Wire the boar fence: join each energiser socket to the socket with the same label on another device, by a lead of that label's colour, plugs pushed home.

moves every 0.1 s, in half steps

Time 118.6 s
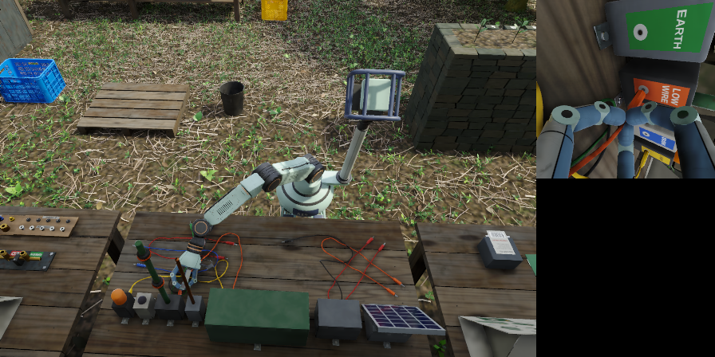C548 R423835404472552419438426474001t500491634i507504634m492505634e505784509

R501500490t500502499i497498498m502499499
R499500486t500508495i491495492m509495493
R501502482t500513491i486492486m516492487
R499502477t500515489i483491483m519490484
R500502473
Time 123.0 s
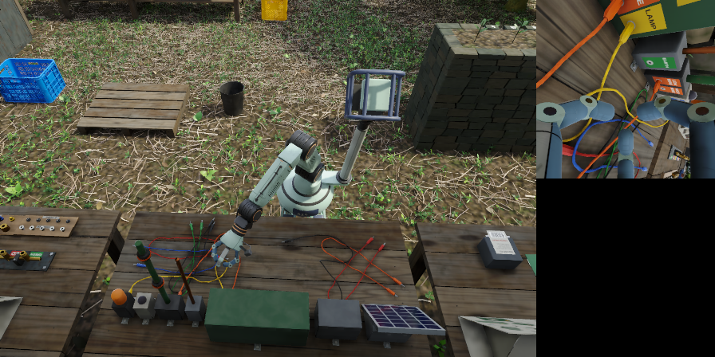C548 R461822425451565442420440500028t500478633i519511633m481511633e542751525

R558496526503516494500
R562496527502518491500
R572496534501520490500
R582498538501522490500
R595500544501526487500
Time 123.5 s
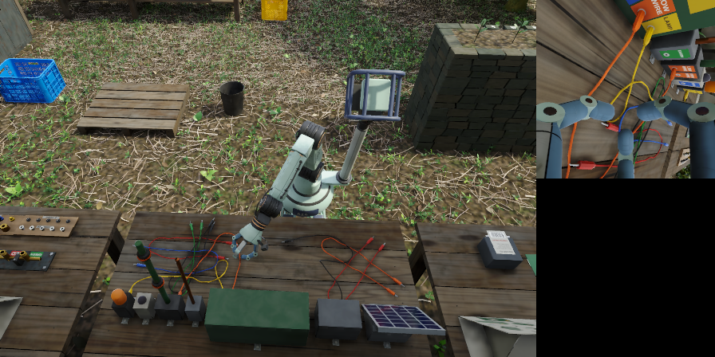C548 R479821435446570452417445514028t500478633i519511633m481511633e552745535

R605502548502528486500
R610506549501530484500
R612510549501532484500
R612514549499532486500
R611516551498534485500
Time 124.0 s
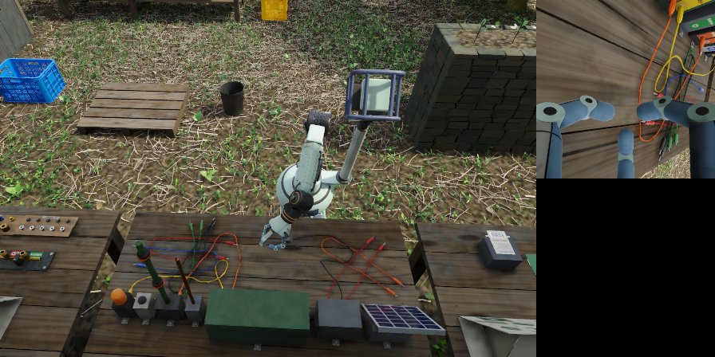C548 R508823450444576468419455537028t500478633i519511633m481511633e559740548

R610522549498538482500
R608530548496540480500
R597534543495540482500
R579536538495538482500
R558538529495532485500
